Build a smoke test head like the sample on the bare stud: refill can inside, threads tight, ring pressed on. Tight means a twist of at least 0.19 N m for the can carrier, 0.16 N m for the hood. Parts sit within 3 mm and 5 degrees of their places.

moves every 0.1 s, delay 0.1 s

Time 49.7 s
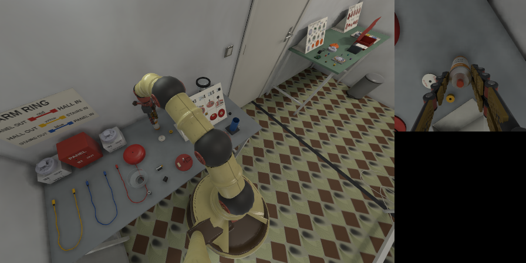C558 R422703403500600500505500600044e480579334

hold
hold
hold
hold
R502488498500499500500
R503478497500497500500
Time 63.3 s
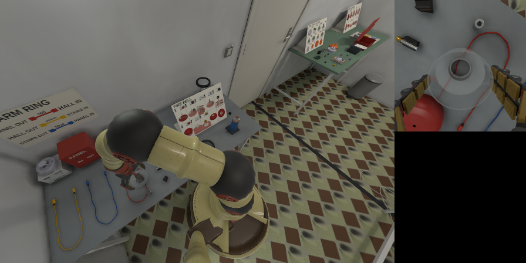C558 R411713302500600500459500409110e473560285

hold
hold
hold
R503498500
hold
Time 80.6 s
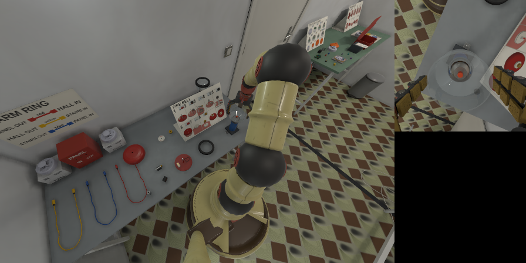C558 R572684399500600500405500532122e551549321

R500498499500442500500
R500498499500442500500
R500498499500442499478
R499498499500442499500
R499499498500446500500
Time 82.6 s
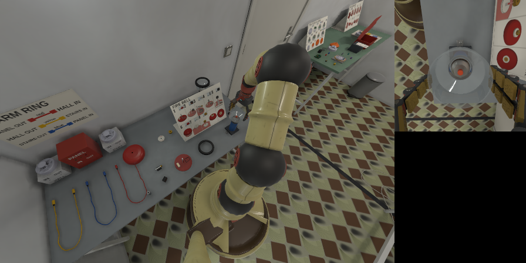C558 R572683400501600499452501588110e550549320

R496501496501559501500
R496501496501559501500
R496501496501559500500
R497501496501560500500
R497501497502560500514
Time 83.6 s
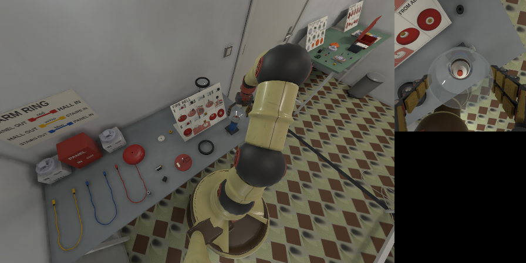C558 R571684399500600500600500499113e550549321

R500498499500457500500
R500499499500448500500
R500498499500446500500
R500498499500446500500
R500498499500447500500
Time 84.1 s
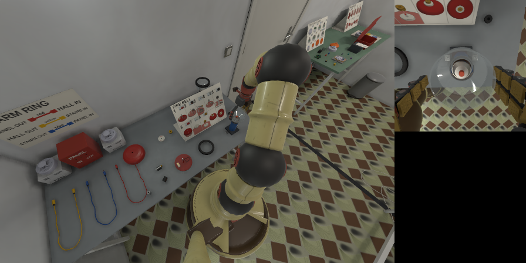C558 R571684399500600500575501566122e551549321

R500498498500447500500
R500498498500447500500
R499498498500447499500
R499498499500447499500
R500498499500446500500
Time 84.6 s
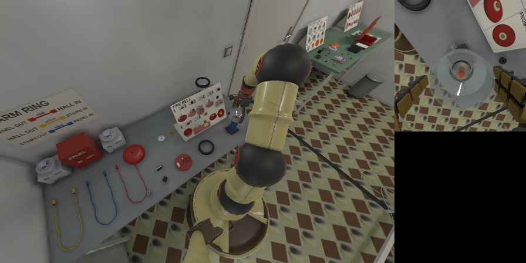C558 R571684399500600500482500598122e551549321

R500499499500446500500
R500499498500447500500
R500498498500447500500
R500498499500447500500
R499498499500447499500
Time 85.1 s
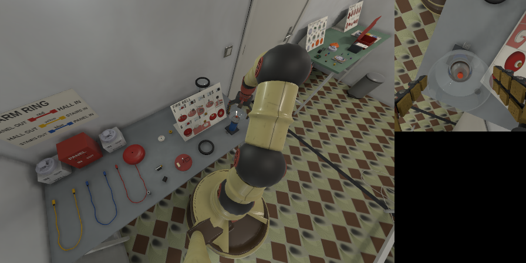C558 R572684399500600500406500535122e551549321

R499498499500447499500
R500498499500447500500
R500498499500447500500
R500499498500447499500
R499498498500447499500
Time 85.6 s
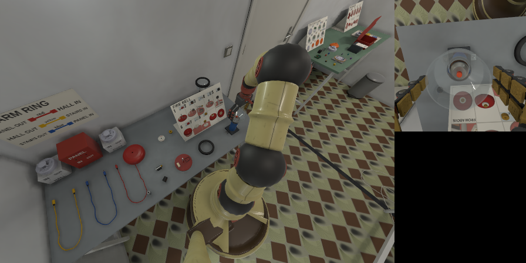C558 R572684399500600500422500438122e551549321

R499498499500447500478
R500498499500447500500
R500499498500450500500
R499498498500469500500
R499498499
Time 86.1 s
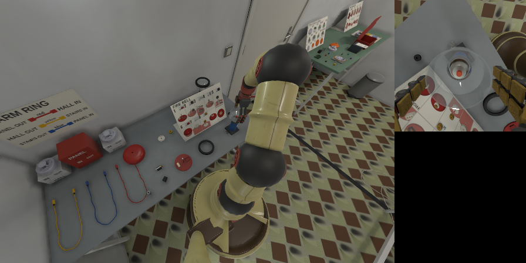C558 R572684399500600500511500401122e551549321

hold
hold
hold
hold
R500500497500523500500
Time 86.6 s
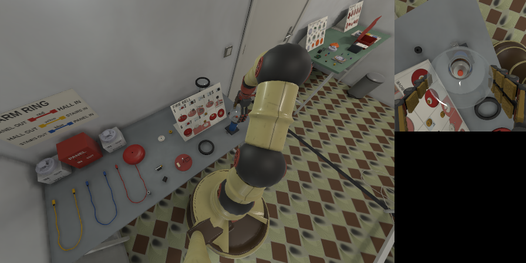C558 R571684400500600500520501402109e551549320

R500500497500545500500
R500500496500552500500
R500500496500553500500
R500500495500554500500
R500500495500554501500
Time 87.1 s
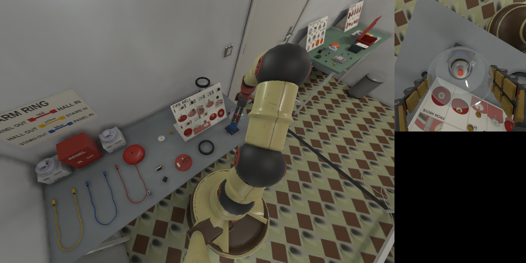C558 R572684399500600500449500414109e551549320

R500500494501553501500
R499500494501553500500
R499500494500554500500
R498500494500554501500
R498500493500553501500
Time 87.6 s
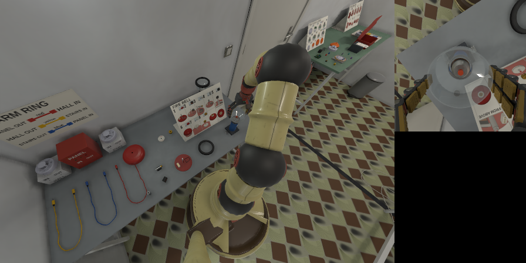C558 R572684400500600500400500498109e551549320

R497500493500553501500
R497500494500553501500
R497500494500553501500
R496500494500553501500
R496500494501553501500
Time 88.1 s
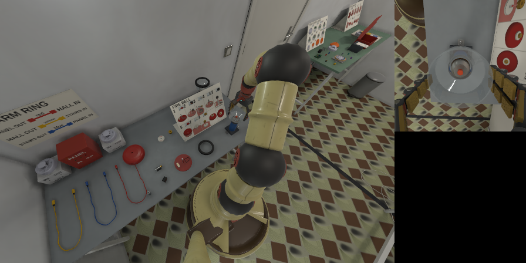C558 R572684399501600500445501584109e550549320

R496500495501554501500
R495500495501551501500
R495500496501538501500
R495500496502524501500
R495500497502518501500
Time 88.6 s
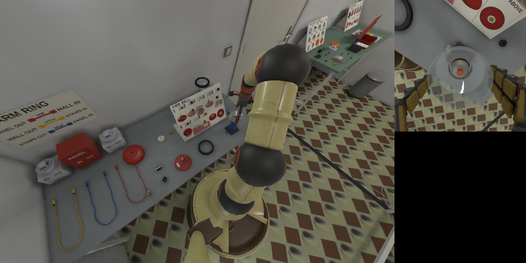C558 R572684399500600499533501594109e550549321

R496500497501517500500
R496500497501517500500
R496500497501518500500
R496500497501518500500
R496500497501517500500
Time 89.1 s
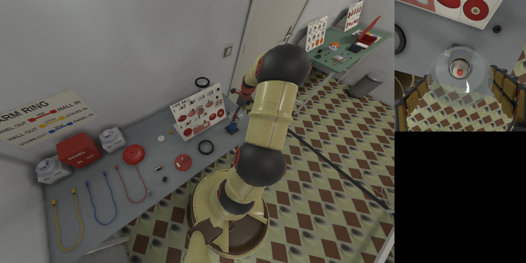C558 R572684399500600499562501578109e550549321

R496500497501517500500
R496500498501517500500
R496500498501518500500
R496500498501518500500
R496500498501518500500
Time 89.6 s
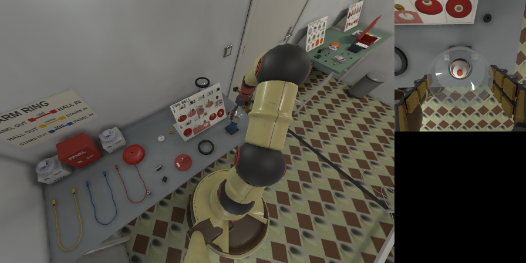C558 R571684399499600499583501555109e550549321

R496500498501517500500
R496500498501513499500
R497500498501510499500
R500498499500497500500
hold
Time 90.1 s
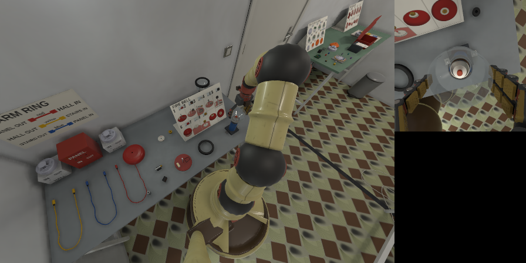C558 R571684399499600499594501534109e550549321

hold
R499498499500499500500
hold
R499498498500499500514
R499498498500499500509
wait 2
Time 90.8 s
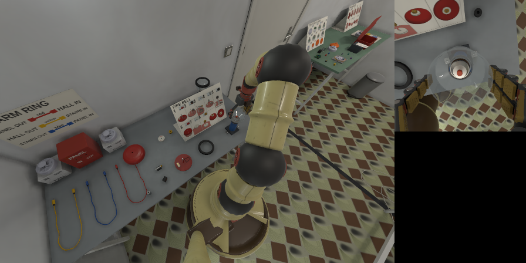C558 R572684399499600499592501538109e551549321

hold
hold
R500498499
hold
R500493499500500500514
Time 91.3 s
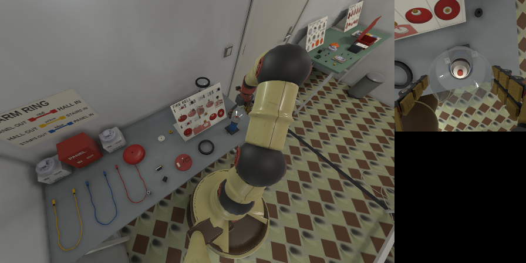C558 R572684399499600499592501539118e551549321

R500484499501500499500
R497475497
R491471492500499499500
R482473486500498500500
R472480479500498500500
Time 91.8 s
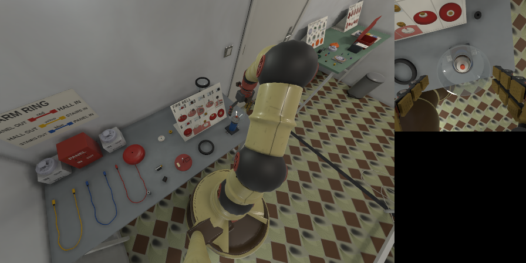C558 R570674397500600500592500540123e549545316

R465489474500498500500
R461499470499498501500
R459507469499498501500
R460513469500498501500
R461518470500498501500
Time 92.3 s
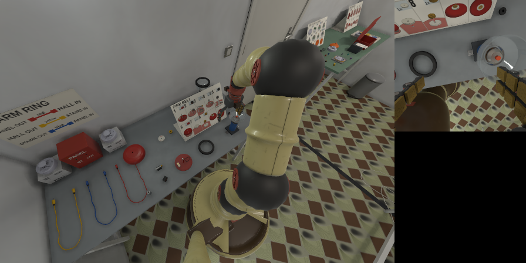C558 R550673383501600500590499543132e541539303

R463524471499498501500
R465528473499497501500
R467532475500497501500
R470535477500498501500
R473539478500498501500
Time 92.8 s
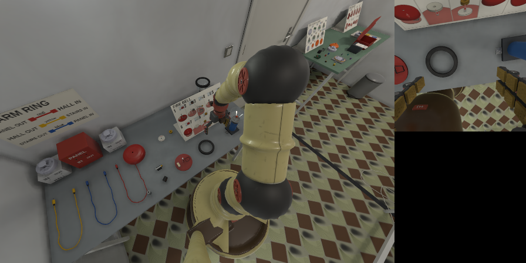C558 R531688369501600500588499547132e535540300

R476542481500498501500
R480545484500498501500
R485547487500498501500
R489547490501498501500
R494543494501498501500
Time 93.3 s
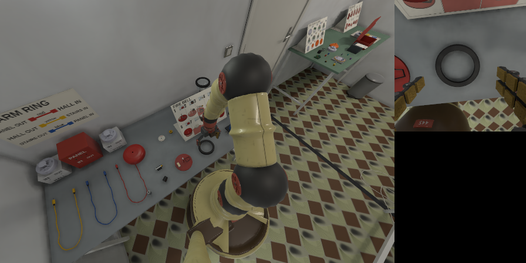C558 R520713361501600499586499551132e528549313

R497535497
R499523498
R500509499501500501500
hold
R501498499
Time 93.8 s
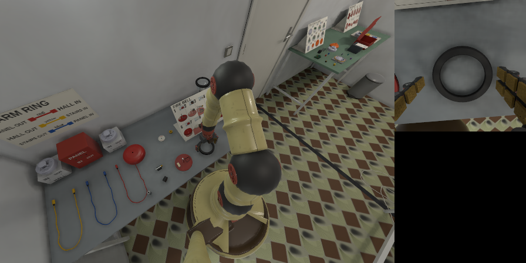C558 R518726360500600500585500552132e525560323

R501499499
hold
hold
R501499500
hold
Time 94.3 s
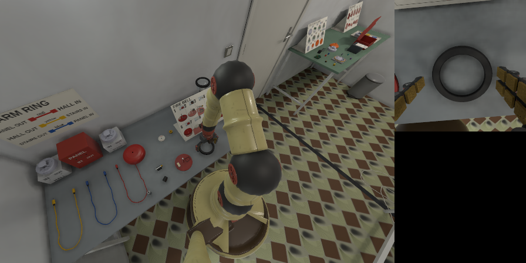C558 R518726360500600500585500552132e525560324

R501499500
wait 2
R502501500
R503504500
R502506499
R501506499
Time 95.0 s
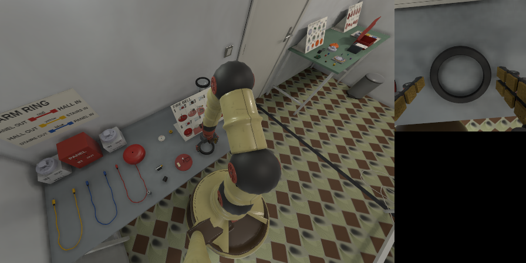C558 R519728360500600500585500552132e526561325

R501505499
R501503499
R500501499
hold
hold
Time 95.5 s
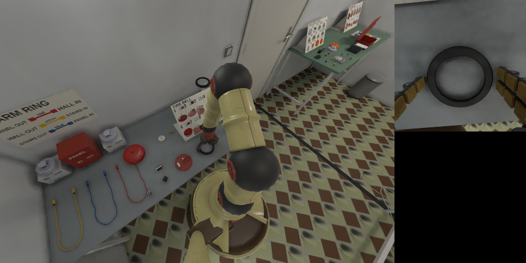C558 R519731360500600500585500552132e525563327

R501498500500500500477
hold
R500499499
hold
hold
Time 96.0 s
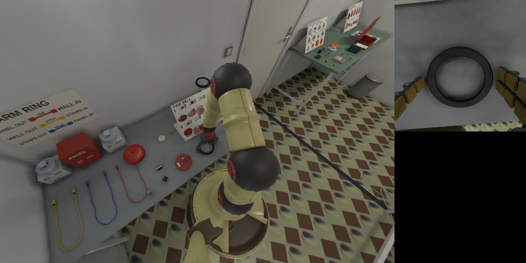C558 R519731360500600500585500552132e525563327

hold
hold
hold
hold
hold
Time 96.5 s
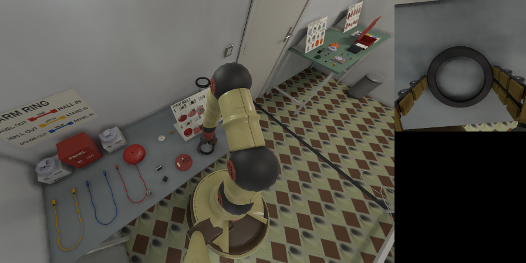C558 R519731360500600500585500552118e525563327

hold
hold
R501489499
R501477500
R502465501
R504457502
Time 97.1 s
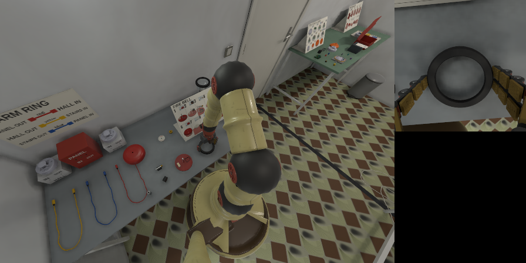C558 R519726360500600500585500552118e526559323

R508452506
R512450509
R516451512
R520453515
R524456518
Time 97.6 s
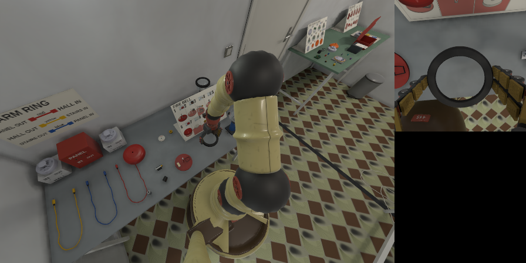C558 R524701364500600501585500552118e532545307

R527458520
R529461521
R531464523
R534468525
R536472527
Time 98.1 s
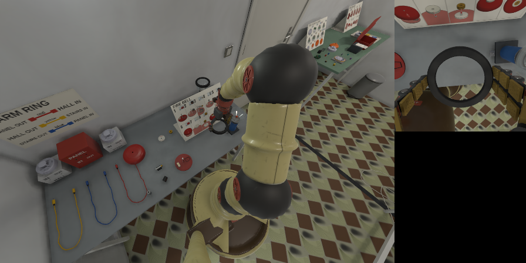C558 R538679375499600500585501552118e537538299

R538476528
R540480528
R541486529
R540493529
R535504525
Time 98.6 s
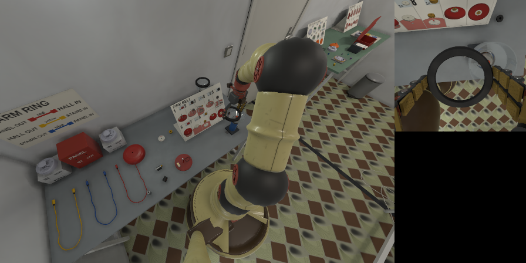C558 R559668390499600500585501552118e544539306

R528512519
R517518511
R507518505
R502511500
R500503499
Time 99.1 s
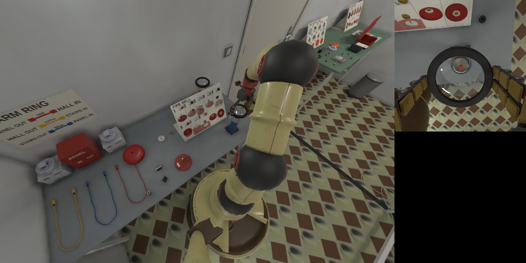C558 R572675399499600499585501552118e550546317

hold
hold
hold
hold
R499497498
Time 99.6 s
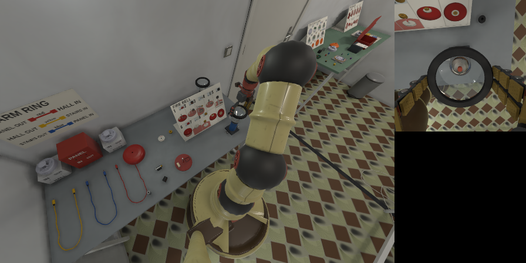C558 R572676400500600500585500552118e550546318

hold
R499497498
hold
hold
hold
R499501498
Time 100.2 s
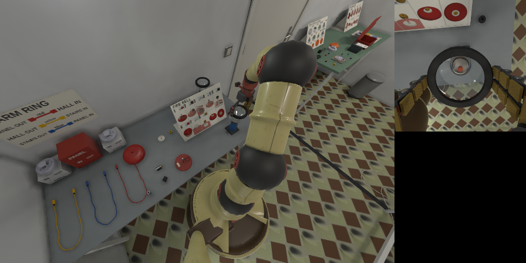C558 R572676400500600500585500552118e550546317

R499503498
R500504498
R500503499
R500502499
R499501498
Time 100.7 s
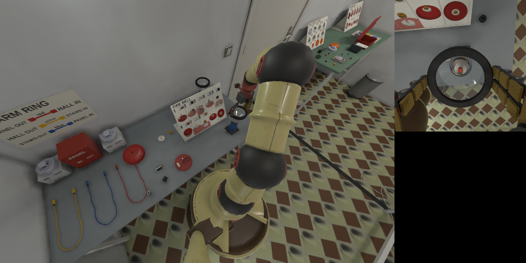C558 R572678400500600500585500552118e550547318

R499501498
R499503498
R499504498
R499505498
R499507498
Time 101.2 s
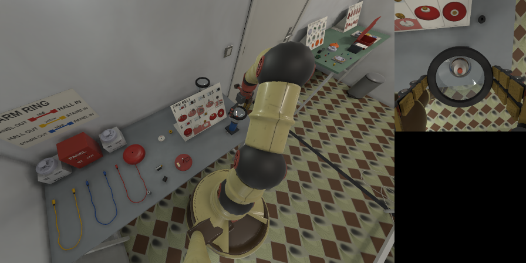C558 R572679400501600502585498552118e550547319

R500498499500500500500
R500497498499500501500
hold
R499499498
hold
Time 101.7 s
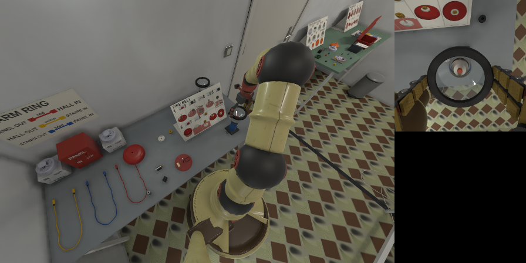C558 R572679400500600501585500552118e550547318

R499497498
R500497498500500500500
R500497498499500500500
hold
R499497499
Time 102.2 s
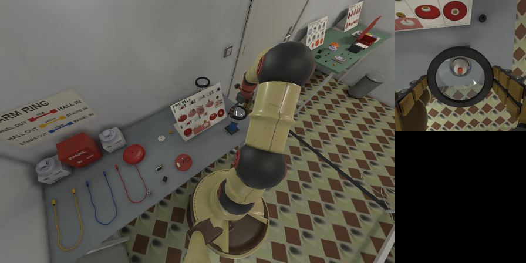C558 R572679400500600500585500552118e550547318

hold
hold
R500498498
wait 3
R500499499
R500500499
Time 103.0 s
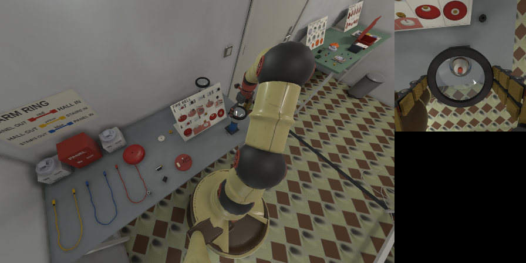C558 R572679399500600500585500552118e550547318

R500501498
R500501498
R500501498
R500503498
R500504498
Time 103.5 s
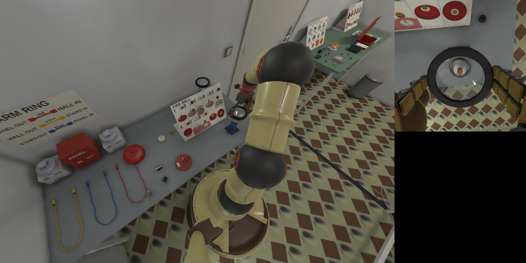C558 R572679400500600501585500552118e551547319

R499504497
R499504497
R499505497
R500506497
R500507497
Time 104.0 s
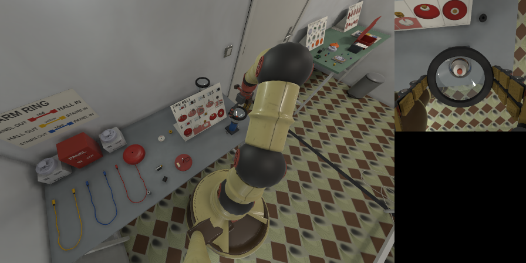C558 R572681400500600500585500552118e551548320

R500498498
hold
hold
hold
hold
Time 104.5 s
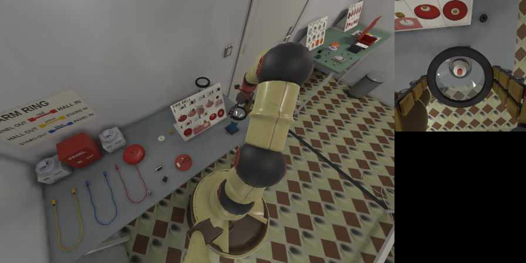C558 R572681400499600499585501552118e551548320

hold
R500497497
R500496497
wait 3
R500498498500500500500
hold
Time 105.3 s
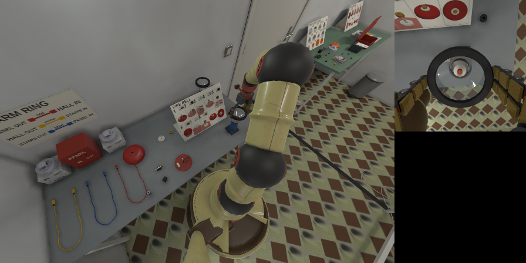C558 R572681399499600500585501552118e551547319

hold
hold
R500498499
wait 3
R500498499500500500514
hold
hold
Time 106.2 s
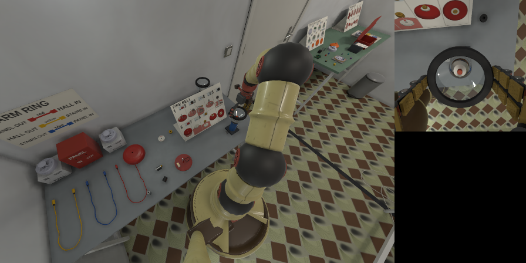C558 R572681400499600499585501552118e551548320

hold
hold
R499499498
R499497498
R499488497501500499500
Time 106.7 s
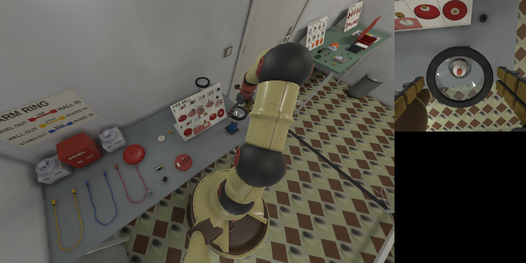C558 R572681400499600499585501552132e551548320

R499479497
R499471497
R500467499
R500465499
R500467499
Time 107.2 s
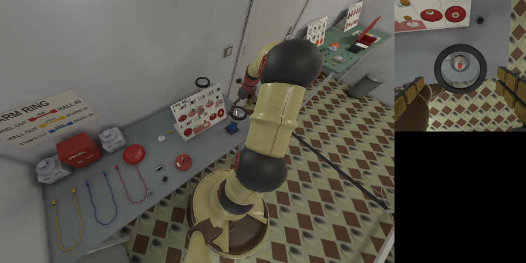C558 R572668399500600500585500552132e549543314

R500472499
R500480499
R500489499
hold
hold
